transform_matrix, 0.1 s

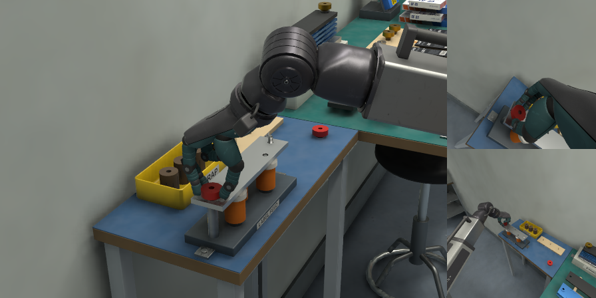R 584 412 98, 0 0 -100, 97 26 0, 22, tips 14 28 121, 23 66 122, 6 65 122, -9 31 76, -18 31 67. Base. Camera -22 962 575, 65 -61 -45, -70 -71 -4
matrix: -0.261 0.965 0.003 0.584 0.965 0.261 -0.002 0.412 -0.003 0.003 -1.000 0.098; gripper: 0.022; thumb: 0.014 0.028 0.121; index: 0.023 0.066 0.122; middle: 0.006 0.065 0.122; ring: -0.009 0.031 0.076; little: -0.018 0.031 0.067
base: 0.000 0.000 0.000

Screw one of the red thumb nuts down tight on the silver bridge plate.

matrix: 0.077 0.997 -0.005 0.584 0.997 -0.077 -0.004 0.412 -0.004 -0.005 -1.000 0.098; gripper: 0.007; thumb: 0.020 0.062 0.104; index: 0.021 0.049 0.117; middle: 0.006 0.050 0.115; ring: -0.009 0.030 0.072; little: -0.016 0.031 0.063
